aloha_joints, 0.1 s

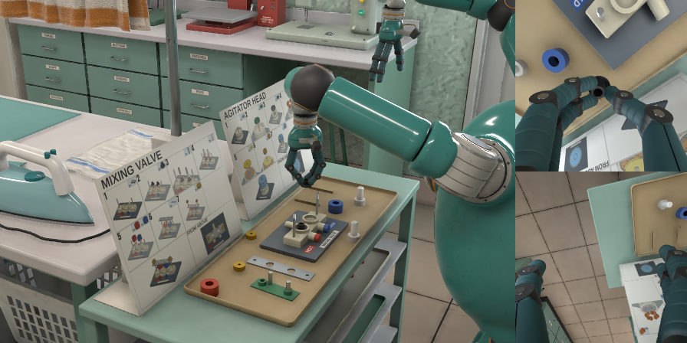R joints -38 147 70 78 127 -99 -57, 453 -273 323, 0 0 -100, 0 100 0, 126, tips 0 -75 146, 12 74 147, -12 74 147. L joints 120 46 -105 89 -63 69 112, 494 78 106, -2 -3 -100, 59 80 -3, 6, tips 0 12 145, 12 -12 147, -12 -11 147. Torso joints 470. Base. Camera -342 1385 798, 55 -73 -40, -80 -61 0
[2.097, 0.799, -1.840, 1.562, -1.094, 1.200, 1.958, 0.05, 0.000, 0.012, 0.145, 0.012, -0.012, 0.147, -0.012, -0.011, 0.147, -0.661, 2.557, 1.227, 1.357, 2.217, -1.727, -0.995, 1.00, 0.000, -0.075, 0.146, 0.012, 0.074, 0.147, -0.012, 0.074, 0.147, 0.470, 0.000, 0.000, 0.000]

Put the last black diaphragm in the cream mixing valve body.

[2.126, 0.961, -1.809, 1.743, -1.113, 1.258, 1.620, 0.00, 0.000, 0.006, 0.143, 0.012, -0.007, 0.145, -0.012, -0.007, 0.146, -0.666, 2.560, 1.225, 1.357, 2.217, -1.725, -0.995, 1.00, 0.000, -0.075, 0.146, 0.012, 0.074, 0.147, -0.012, 0.074, 0.147, 0.471, 0.000, 0.000, 0.000]
